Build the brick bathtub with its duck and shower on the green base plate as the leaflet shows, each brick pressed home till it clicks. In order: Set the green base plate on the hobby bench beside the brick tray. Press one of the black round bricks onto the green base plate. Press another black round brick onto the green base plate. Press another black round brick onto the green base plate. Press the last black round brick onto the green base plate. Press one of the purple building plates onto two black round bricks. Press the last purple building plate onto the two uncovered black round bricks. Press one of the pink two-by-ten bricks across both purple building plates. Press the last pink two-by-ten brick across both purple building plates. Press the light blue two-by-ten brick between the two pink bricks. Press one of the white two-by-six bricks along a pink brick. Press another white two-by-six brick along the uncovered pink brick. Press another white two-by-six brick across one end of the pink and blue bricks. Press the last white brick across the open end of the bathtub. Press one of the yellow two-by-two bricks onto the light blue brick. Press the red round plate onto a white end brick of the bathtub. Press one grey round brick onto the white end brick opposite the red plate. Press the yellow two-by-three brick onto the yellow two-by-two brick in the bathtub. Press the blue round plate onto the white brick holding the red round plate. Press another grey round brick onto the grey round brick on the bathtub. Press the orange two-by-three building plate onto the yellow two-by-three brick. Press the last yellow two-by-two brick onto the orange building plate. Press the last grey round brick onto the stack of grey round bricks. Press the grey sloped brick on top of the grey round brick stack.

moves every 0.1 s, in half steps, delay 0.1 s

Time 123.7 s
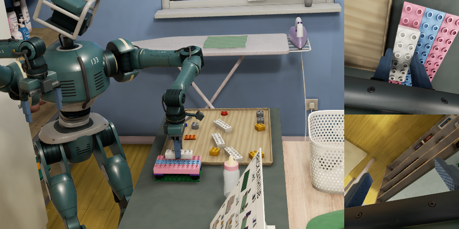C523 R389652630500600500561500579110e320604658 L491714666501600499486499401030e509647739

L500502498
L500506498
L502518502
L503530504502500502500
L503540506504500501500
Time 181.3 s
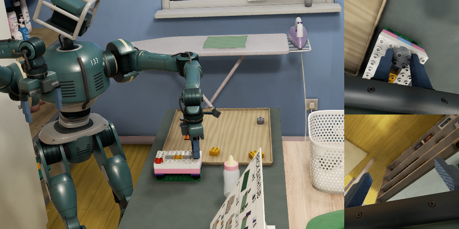C523 R389652630500600500561500579110e320605658 L506710656501600499512499401030e506651732

L498500500500500500510
hold
L500500500
hold
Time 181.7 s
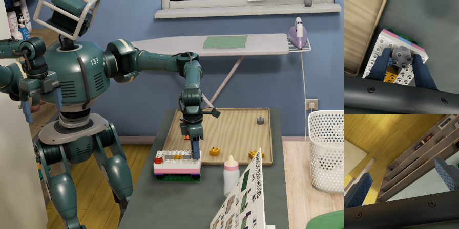C523 R389652630500600500561500579110e320605658 L506710656501600499512499401040e506651732

L500496500
L500480500
L504460501e499472504
L520454513e506472515
L540462529500498500500
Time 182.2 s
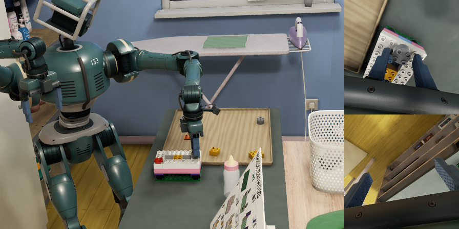C523 R389652630500600500561500579110e320605658 L506707656501600500512499401040e505649732

L562490544500496500500
L576518553500496502500
L576532553500496502500
L569532549500496500500
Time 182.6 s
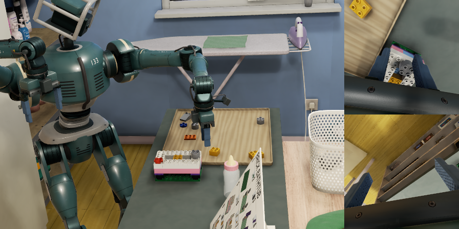C523 R389652630500600500561500579110e320605658 L518703664500600499515499401040e510647740

L558528541
L547526534500496500500
L529518518
L511506507
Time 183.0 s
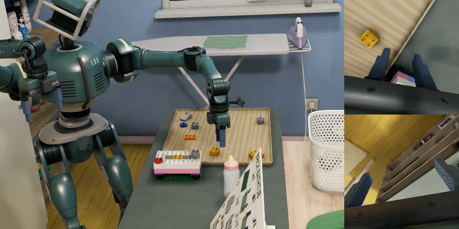C523 R389652630500600500561500579110e320605658 L530710673500600499517499401040e513651747

hold
hold
hold
B501499500
B505496503
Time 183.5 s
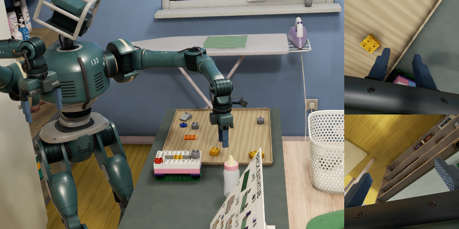C523 R389652630500600500561500579110e320605658 L532710674500600499518499402040e513651748

B512489508
B521481514
B528474519
B532470523
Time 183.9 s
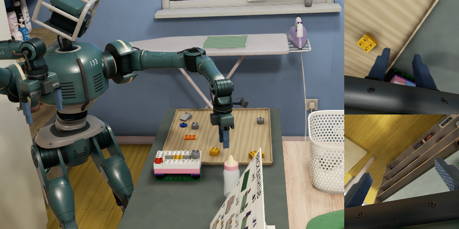C523 R391651625500600500559500581110e321605651 L533710671500600499520499402040e512651744

B534468524
B533470523
B529473520
B523479515
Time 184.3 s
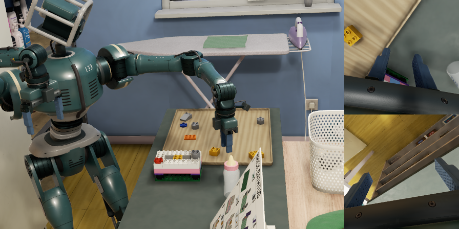C523 R396652606500600500554500584110e325605628 L534710662500600499526499404040e509651734

B515486510
hold
hold
hold
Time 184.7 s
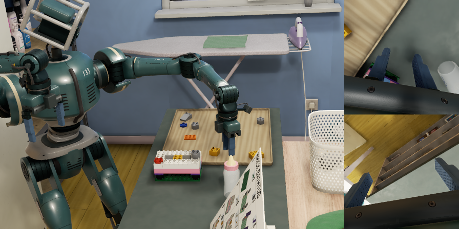C523 R399652597500600500551500586110e327605617 L536711657500600500529500404040e508651729

hold
hold
hold
hold
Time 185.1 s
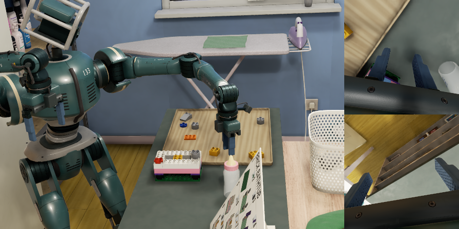C523 R399652598500600500551500586110e327605617 L535710658500600499529499404040e508651729

L520502518500498500510
L542506538
L563510555500496500500
L571512563500496500500
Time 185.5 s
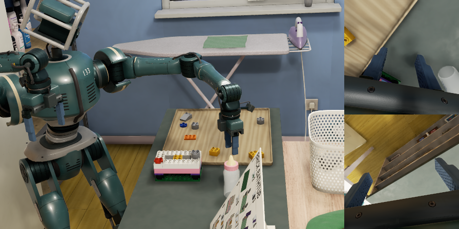C523 R399652597500600500551500586110e327605617 L540711662500600499530499405050e508652731

L573512565500496500500
L569512561500496500500
L557518549
L538524534502498498500
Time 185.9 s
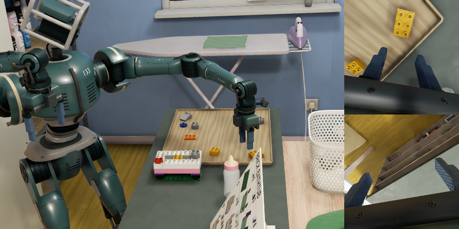C523 R399652598500600500551500586110e327605617 L555713675500600499533500406050e509653736

L520518516502498498500
hold
hold
hold
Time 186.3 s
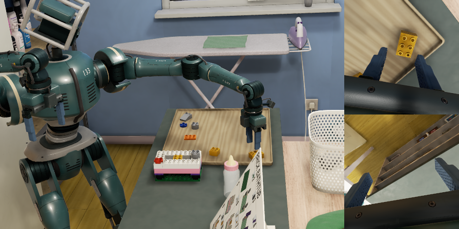C523 R399652598500600500551500586110e327605617 L560717679500600500534500406050e509655735

hold
hold
L500500502
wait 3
L500518500
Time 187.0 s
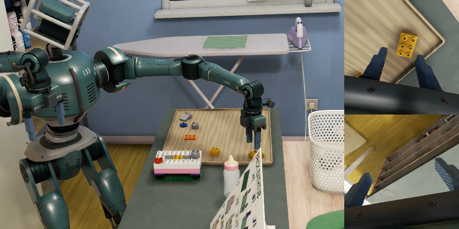C523 R399652598500600500551500586110e327605617 L560717680500600500534500406050e509655736

L502536498500502500500
L502548498
L502546498
L500530500
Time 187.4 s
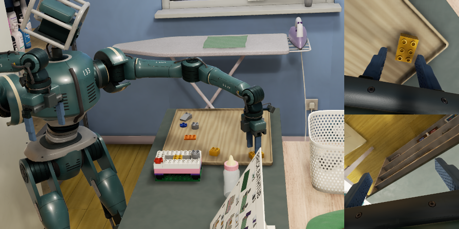C523 R399652598500600500551500586110e327605617 L560723679500600500533500406050e509658734

hold
L500500500
L500498500500500500469
hold
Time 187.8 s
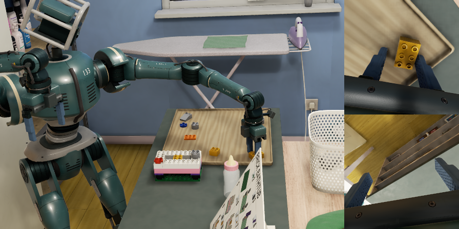C523 R399652598500600500551500586110e327605617 L560727679500600500533500406050e509660734

L500500500
hold
hold
hold
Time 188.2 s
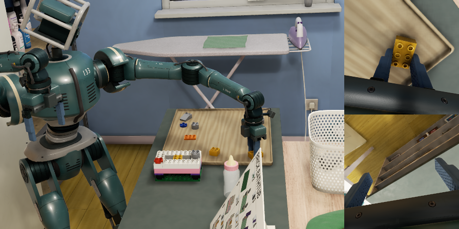C523 R399652598500600500551500586110e327605617 L560727679500600500534500406030e509660734

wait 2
L494482498
L486462496500502500500
L470448490500506500500
L452446485500510500500
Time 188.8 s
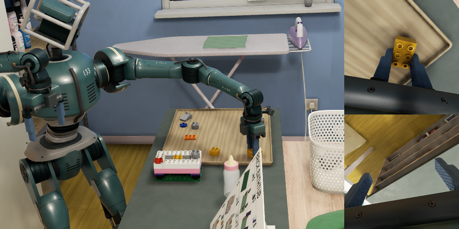C523 R399652597500600500551500586110e327605617 L559723679500600500533500406030e509658735

L428444479500514500500
L410442473500518500500
L400444469500520502500e498470524
L398446467500520502500
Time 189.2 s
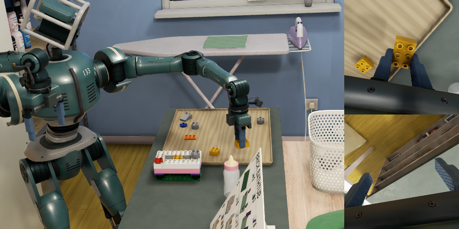C523 R399652598500600500551500586110e327605617 L545711675501600500524500403030e510652742

L394452467500520502500
L392458467500522502500
L390466465500522502500
L388476463500522502500
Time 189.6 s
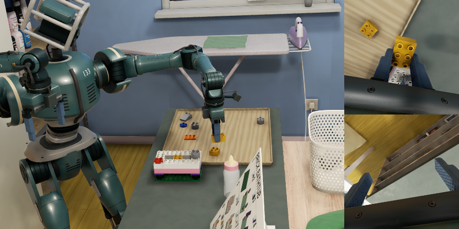C523 R399652598500600500551500586110e327605617 L523701668501600500509500400030e510647743

L388492465500522500500
L394508467500522500500
L414526473500516502500e496498462
L440538481500512502500
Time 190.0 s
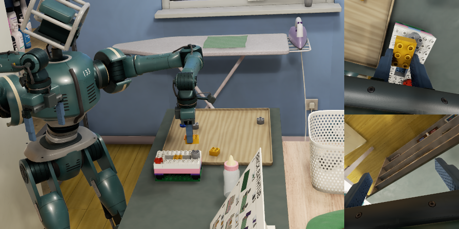C523 R399652598500600500551500586110e327605617 L499699661501600499493500400030e509646737

L466542490
L482540494500504500500
L494524498
L498508500
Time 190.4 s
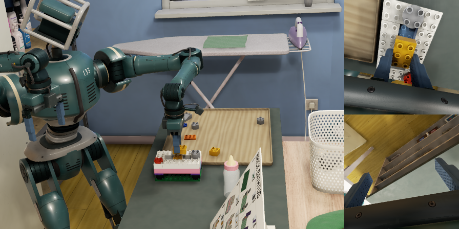C523 R399652598500600500551500586110e327605617 L490707658501600500487500401030e508648732

hold
hold
L502502498500498500500
L502504496
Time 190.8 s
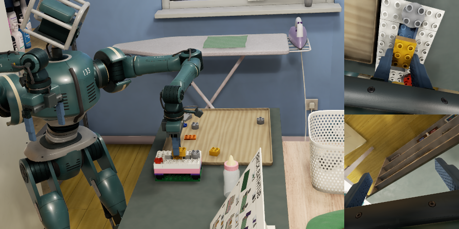C523 R399652598500600500551500586110e327605617 L490708658501600500487500401030e508648732

L502508498500498500500
L500510500
L500514500
L500520502
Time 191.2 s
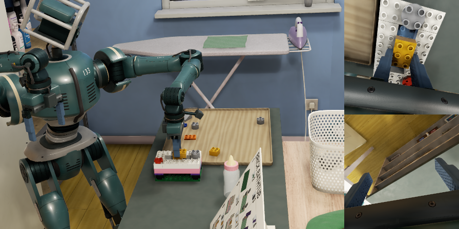C523 R399652598500600500551500586110e327605617 L490709658501600500488500401030e508649732

L500526502502500502500
L500532504
L500532504
hold
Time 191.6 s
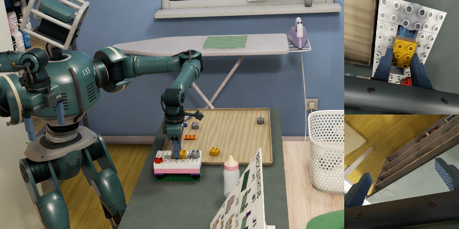C523 R399652598500600500551500586110e327605617 L490710658500600499488499401030e508650732

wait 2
L500512502502500500500
L500502502500500500500
L500500500
L500500500500500500511
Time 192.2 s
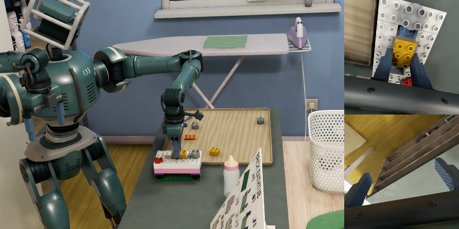C523 R399652597500600500551500586110e327605617 L490710658500600499488499401030e509650732

hold
hold
hold
L500496500
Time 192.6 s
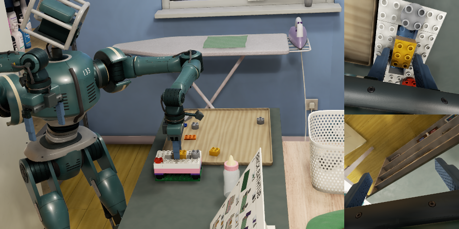C523 R399652598500600500551500586110e327605617 L490710658500600499488499401041e509650732

L500474502
L500452506500502500500
L500448534500508500500
L503460566500514500494
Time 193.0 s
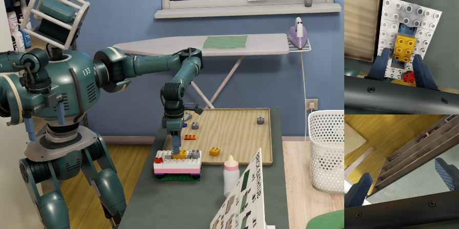C523 R399652597500600500551500586110e327605617 L490704659500600499487499401041e509648733

L505484596500520500500
L505508614500526500500
L505520624502528500500
L505520626502528500500
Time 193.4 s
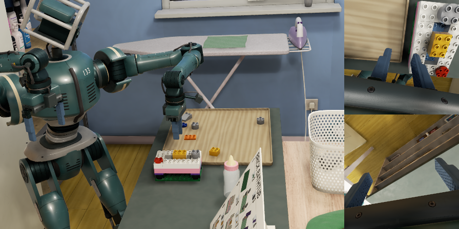C523 R399652598500600500551500586110e327605617 L491702680501600499471499404035e510648751

L505520626502528502500
L505520624500528502500
L505522624500528500500
L505520624502528500500
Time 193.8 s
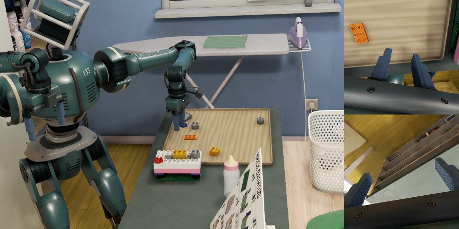C523 R399652598500600500551500586110e327605617 L493706706500600499452499412035e503653779

L505520624502528500500e405526619
L505520624502528500500e393528611
L505520624500528500500e377530601
L503520622500528502500e373520583
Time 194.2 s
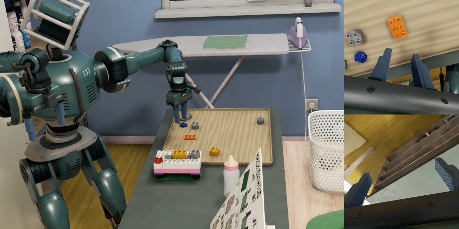C523 R399652598500600500551500586110e327605617 L494710733500600499435500424035e484658805

L503518608502526500500e383516565
L505518592502522500500e402512543
L505524568502516500500
L503526546500510500500
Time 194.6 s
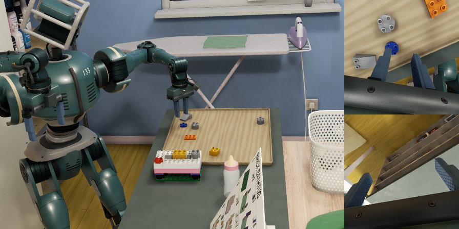C523 R399652598500600500551500586110e327605617 L495714754500600500423500436035e459662819

L500518524
hold
L500502500502500500500
L500500500
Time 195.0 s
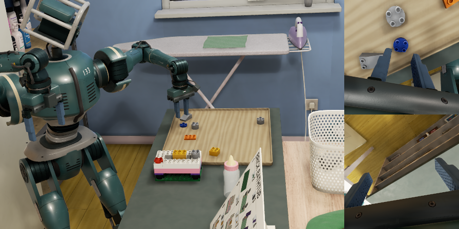C523 R399652598500600500551500586110e327605617 L496717759500600500421500438035e452662821

L500504500
L504528500500490500500
L506552498500482500500
L504550498500486498500
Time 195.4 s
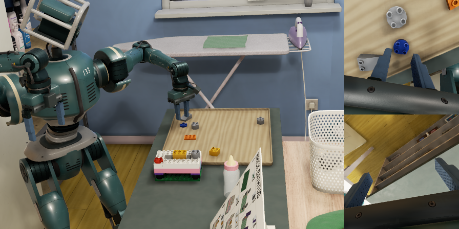C523 R399652598500600500551500586110e327605617 L496721759500600500424500435035e453662821

L502530500e500506500
L500512500
hold
L500500500
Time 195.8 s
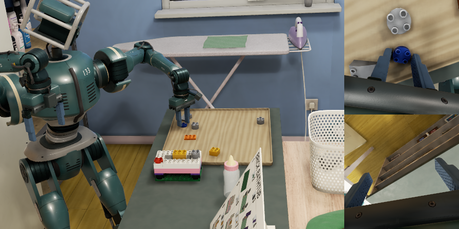C523 R399652598500600500551500586110e327605617 L496727758501600500427501432035e454662820

L500500500500500500477
hold
hold
hold
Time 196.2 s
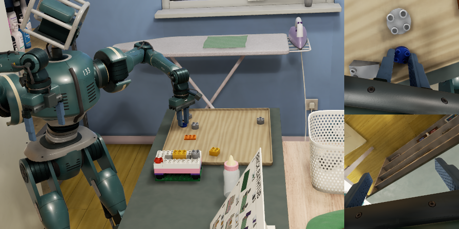C523 R399652598500600500551500586110e327605617 L496727758501600500427501432025e454662820

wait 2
L500482494500502500500
L502462484500504500500
L502458462500510500500
L503464438500516500500e568500473
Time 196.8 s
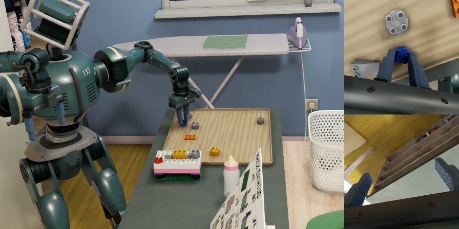C523 R399652598500600500551500586110e327605617 L496723757501600500426501433024e455662820

L503470410500524500500e598498457
L501474390500530502500e619492437
L497478382500532500500
L493480382500532500500
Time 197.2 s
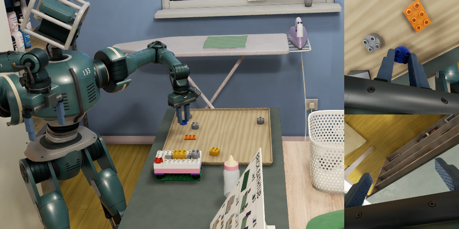C523 R399652598500600500551500586110e327605617 L497716739500600500416500446024e474661812

L487478382498532500500
L481478382498532500500
L475478382498532500500
L471478384500532500500
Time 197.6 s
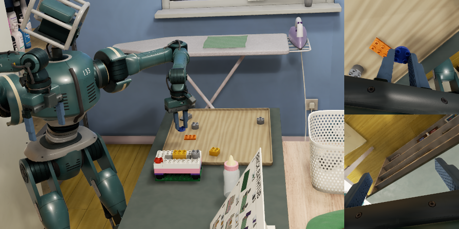C523 R399652598500600500551500586110e327605617 L494712715501600500406501466024e496655790

L467478386500530500500e551466369
L461478386498532500500e537466370
L457478388498532500500
L453480395498532500500
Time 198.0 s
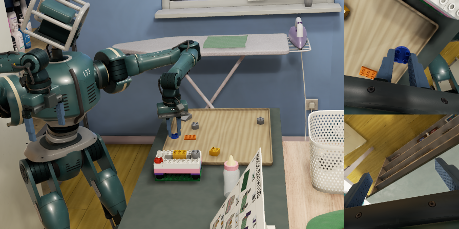C523 R399652597500600500551500586110e327605617 L487707690501600501401501489024e508648763

L457488410500526500500
L465496430500520500500
L475512454498514500500
L486522474498508500500
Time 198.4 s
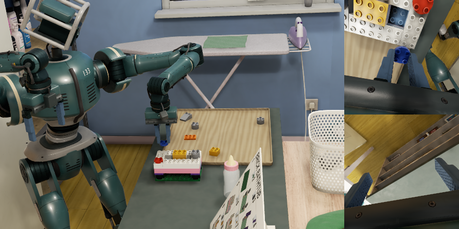C523 R399652597500600500551500586110e327605617 L477704671501600501400501508024e509645740

L494518488
L498508496500502500500
hold
hold
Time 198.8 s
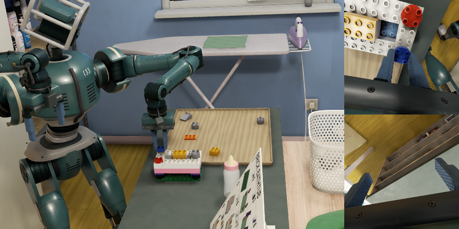C523 R399652598500600500551500586110e327605617 L475708668501600500401501512024e509646735

hold
hold
L500504502
L500508502
L500510502
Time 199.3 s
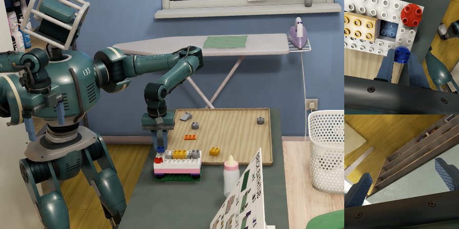C523 R399652598500600500551500586110e327605617 L475708668501600500401501513024e509647735

L500510502
L500514502
L500520502
L500524502502498502500
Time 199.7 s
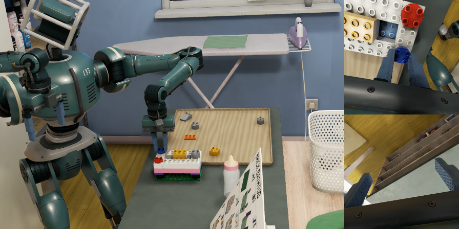C523 R399652598500600500551500586110e327605617 L475710668501600500401501513024e509648736

L500526504504498502500
L500526504
hold
hold
L500514502502500502500
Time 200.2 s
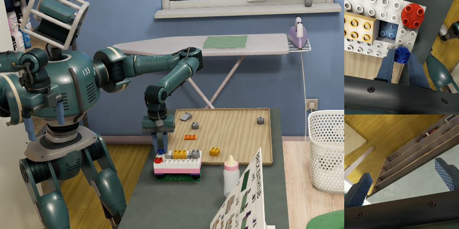C523 R399652598500600500551500586110e327605617 L475711668501600500401501512024e509648736

L500502502500500500500
L500500502
L500500500500500500510
hold
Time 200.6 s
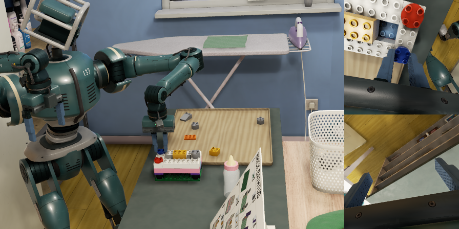C523 R399652597500600500551500586110e327605617 L475710668501600500401501512024e509648736

hold
hold
L500496502
L500476504
L504456510e498476512
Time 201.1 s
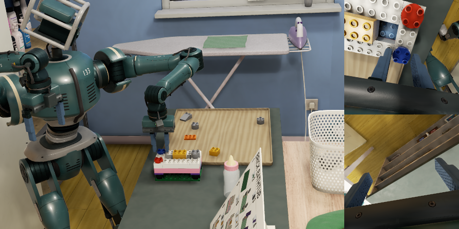C523 R399652598500600500551500586110e327605617 L475710668501600500401501512034e509648736

L514456536e503478546
L525472568500498500515e503492578
L535492596500496502500e499510608
L539508608e491520628
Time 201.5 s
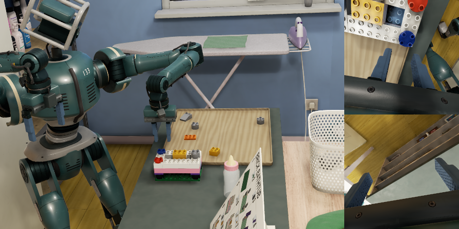C523 R399652597500600500551500586110e327605617 L478702676501600500401501512040e509645745

L541516614502498500500
L541518614502496500500
L541518614
L543518614500498500500
